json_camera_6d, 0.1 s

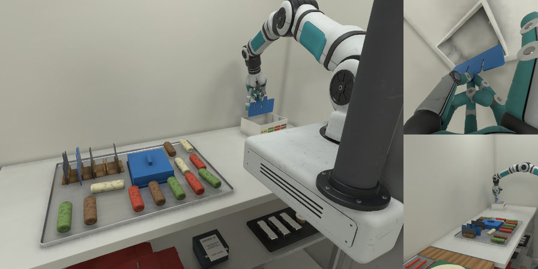R 297 -189 1265, 27 77 58, -53 -38 76, 1, tips 0 -6 146, 111 -36 130, 7 8 147, -5 8 147, 20 6 93. Base. Camera 1375, 0 -92 -39
{"arm": {"position": [0.297, -0.189, 1.265], "rotation": [-0.801, 0.515, -0.305, -0.532, -0.379, 0.757], "gripper": 0.001, "thumb": [0.000, -0.006, 0.146], "index": [0.111, -0.036, 0.130], "middle": [0.007, 0.008, 0.147], "ring": [-0.005, 0.008, 0.147], "little": [0.020, 0.006, 0.093]}, "base": [0.000, 0.000, 0.000]}

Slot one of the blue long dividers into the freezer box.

{"arm": {"position": [0.301, -0.186, 1.270], "rotation": [-0.799, 0.520, -0.302, -0.533, -0.381, 0.755], "gripper": 0.000, "thumb": [0.000, 0.006, 0.139], "index": [0.111, -0.037, 0.129], "middle": [0.000, 0.001, 0.142], "ring": [0.004, -0.002, 0.139], "little": [0.020, 0.006, 0.093]}, "base": [0.000, 0.000, 0.000]}
